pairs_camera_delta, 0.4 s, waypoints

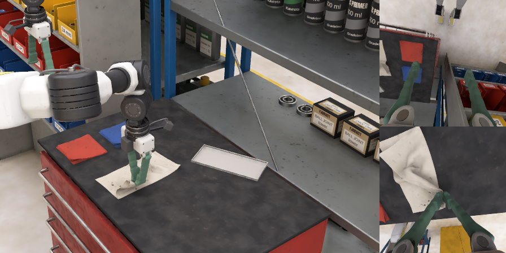R -146 149 1634, -3 85 53, 62 43 -65, 1. L -470 -186 1822, -2 85 53, -60 -43 67, 124. Camera 1043, 2 -85 -53

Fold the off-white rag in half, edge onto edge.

R: position x=+31 y=+28 z=-57 rotation rx=-0.2 ry=+0.2 rz=-0.3 grip=-1 | L: position x=+0 y=+0 z=+0
